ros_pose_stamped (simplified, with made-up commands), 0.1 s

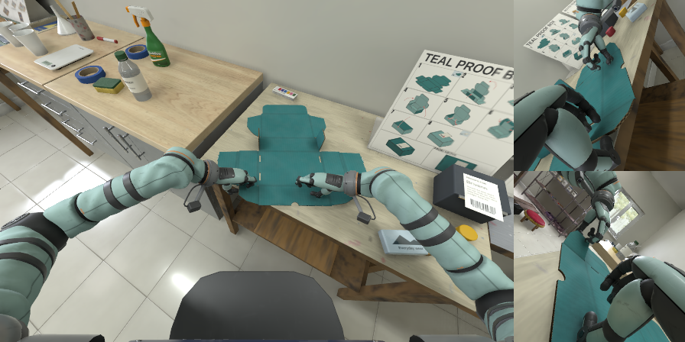R 402 -140 15, 17 42 -89, 32 83 45, 20, tips 14 17 91, 14 63 92, 5 37 62. L 400 41 23, 7 -22 -97, -29 93 -23, 12, tips 14 -22 90, 14 -57 91, 5 -37 62. Base. Head 0 48. Camera 140 2 503, 56 0 -83, 0 -100 0
right_pose: {position: {x: 0.4023, y: -0.1399, z: 0.0149}, orientation: {x: 0.179, y: 0.956, z: 0.226, w: 0.045}}
right_gripper: {position: 0.0204}
right_thumb: {thumb_x: 0.0136, thumb_y: 0.0166, thumb_z: 0.0906}
right_index: {index_x: 0.0137, index_y: 0.0626, index_z: 0.0915}
right_middle: {middle_x: 0.0051, middle_y: 0.0366, middle_z: 0.0623}
left_pose: {position: {x: 0.4000, y: 0.0415, z: 0.0233}, orientation: {x: -0.150, y: 0.982, z: -0.115, w: 0.018}}
left_gripper: {position: 0.0123}
left_thumb: {thumb_x: 0.0145, thumb_y: -0.0219, thumb_z: 0.0902}
left_index: {index_x: 0.0144, index_y: -0.0569, index_z: 0.0914}
left_middle: {middle_x: 0.0052, middle_y: -0.0366, middle_z: 0.0622}
base: {forward: 0.0000, left: 0.0000, turn_left: 0.000}
head: {pan: 0.001, tilt: 0.836}

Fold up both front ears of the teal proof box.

right_pose: {position: {x: 0.4022, y: -0.1398, z: 0.0074}, orientation: {x: 0.180, y: 0.954, z: 0.237, w: 0.045}}
right_gripper: {position: 0.0268}
right_thumb: {thumb_x: 0.0156, thumb_y: 0.0096, thumb_z: 0.0906}
right_index: {index_x: 0.0135, index_y: 0.0627, index_z: 0.0915}
right_middle: {middle_x: 0.0051, middle_y: 0.0367, middle_z: 0.0621}
left_pose: {position: {x: 0.4011, y: 0.0340, z: 0.0339}, orientation: {x: -0.150, y: 0.982, z: -0.115, w: 0.018}}
left_gripper: {position: 0.0122}
left_thumb: {thumb_x: 0.0141, thumb_y: -0.0219, thumb_z: 0.0902}
left_index: {index_x: 0.0142, index_y: -0.0569, index_z: 0.0918}
left_middle: {middle_x: 0.0052, middle_y: -0.0366, middle_z: 0.0623}
head: {pan: 0.002, tilt: 0.836}
